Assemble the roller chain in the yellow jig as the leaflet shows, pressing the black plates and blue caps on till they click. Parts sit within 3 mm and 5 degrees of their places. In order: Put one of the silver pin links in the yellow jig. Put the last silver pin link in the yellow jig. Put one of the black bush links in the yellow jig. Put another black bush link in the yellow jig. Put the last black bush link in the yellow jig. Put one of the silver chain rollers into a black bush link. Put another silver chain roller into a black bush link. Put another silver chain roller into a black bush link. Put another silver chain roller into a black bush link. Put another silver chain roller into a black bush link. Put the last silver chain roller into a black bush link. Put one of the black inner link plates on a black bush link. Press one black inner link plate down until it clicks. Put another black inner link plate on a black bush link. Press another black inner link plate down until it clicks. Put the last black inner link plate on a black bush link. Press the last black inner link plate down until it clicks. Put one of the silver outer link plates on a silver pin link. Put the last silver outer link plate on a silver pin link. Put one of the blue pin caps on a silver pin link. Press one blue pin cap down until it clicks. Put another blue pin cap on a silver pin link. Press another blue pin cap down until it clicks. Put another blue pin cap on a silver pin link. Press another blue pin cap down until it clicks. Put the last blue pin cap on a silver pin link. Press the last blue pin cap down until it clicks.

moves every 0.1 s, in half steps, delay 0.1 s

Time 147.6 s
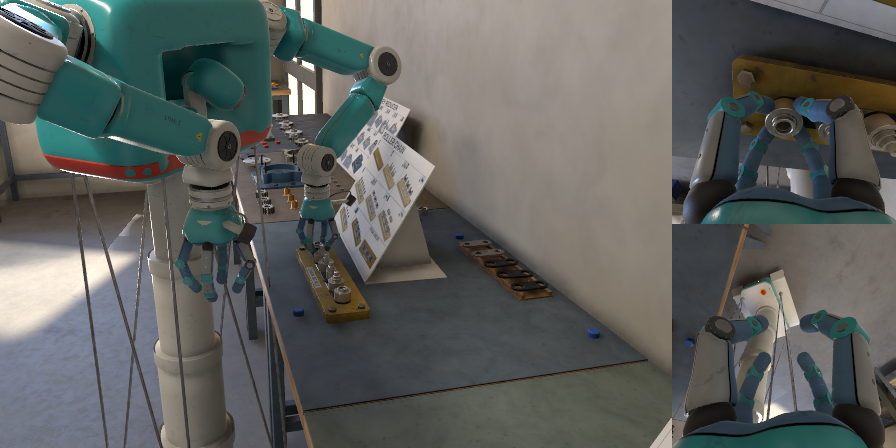C520 R459596461500600500400500506045t500471623i529500623m500529623r471500623e421512407 L493637598500600500593500462029t500521622i521500622m500479622r479500622e529537639

hold
Lt500489495i484500492m500516492r516500492
Lt500496499i494500498m500506498r506500498
Lt500501500i501500500m500499500r499500500
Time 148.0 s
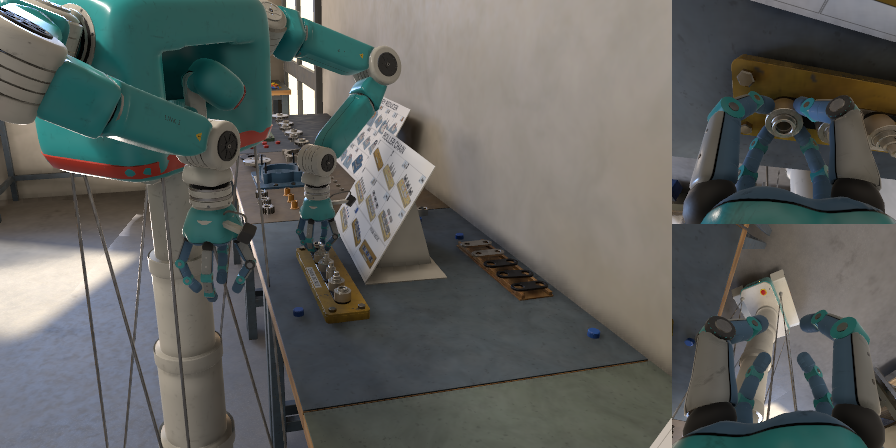C520 R459596461500600500400500506045t500471623i529500623m500529623r471500623e421512407 L493637597500600500593500462029t500521622i521500622m500479622r479500622e529537639

Lt500502500i502500500m500498500r498500500
Lt500503500i503500500m500497500r497500500
Lt500504500i503500500m500497500r497500500
Li503500500
Li503500500m500497500r497500500
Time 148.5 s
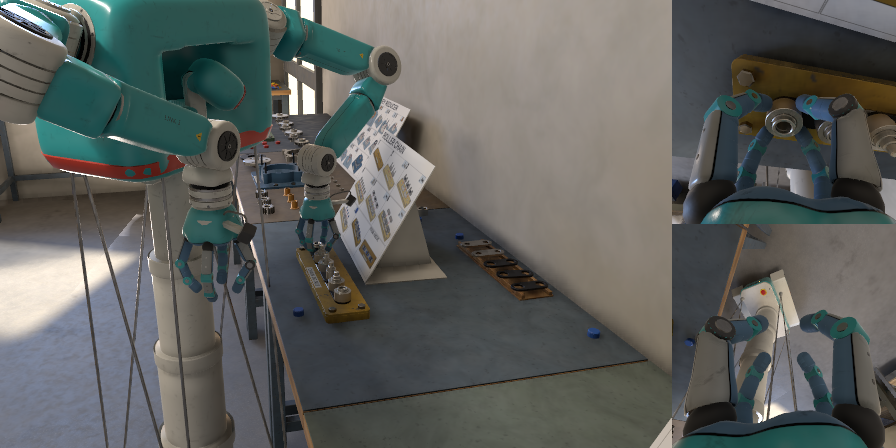C520 R459596461500600500400500506045t500471623i529500623m500529623r471500623e421512407 L493637597500600500593500462036t500525623i524500622m500475622r475500622e529537639

Lt500502500i503500500m500497500r497500500
hold
L499496502500502500500i502500501m500498501
L499482502500516500500t500501501r499500501
L500464500500532500500e502478508
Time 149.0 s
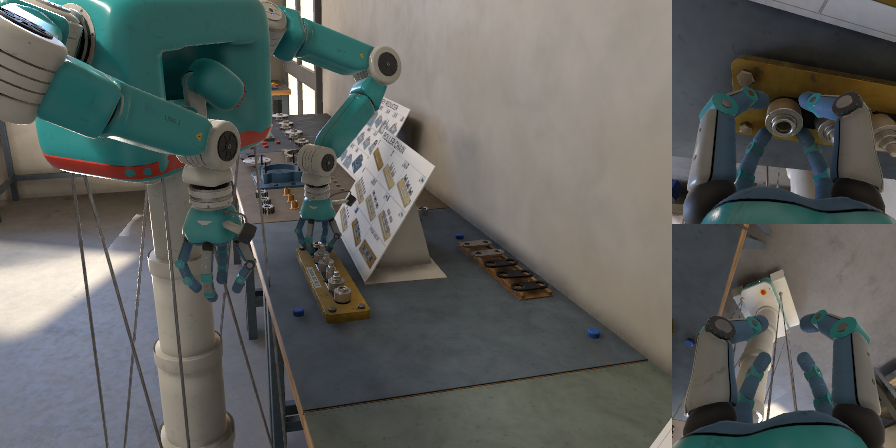C520 R459596461500600500400500506045t500471623i529500623m500529623r471500623e421512407 L493637598500600500592500462043t500528623i528500623m500472623r472500623e529537639

L498448499500548500500e503468511
L499442502500558500500e504462514
L499448502500552500500e504466509
L500460500500538500500
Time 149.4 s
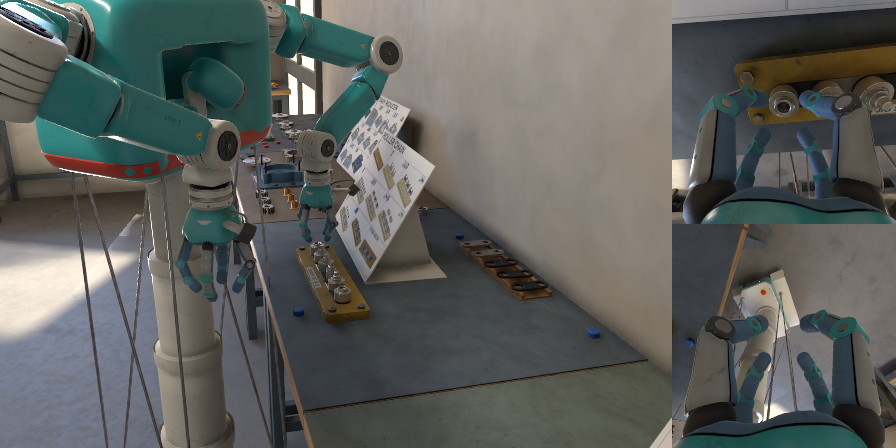C520 R459596461500600500400500506045t500471623i529500623m500529623r471500623e422512407 L493627598500600500575500433045t500529624i529500623m500471623r471500623e530530642

L498478499500520500500
L497492501
L499496502500502500500
hold
